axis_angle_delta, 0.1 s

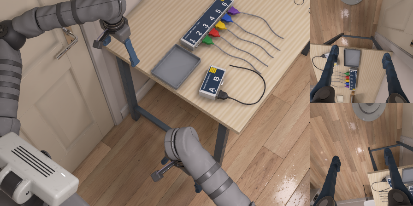R 373 -184 297, 0 0 -100, 0 100 0, 124. L 561 256 343, 0 0 -100, 0 100 0, 124. Camera 56 -461 1588, 31 35 -89, 66 -74 -6

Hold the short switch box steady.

stay
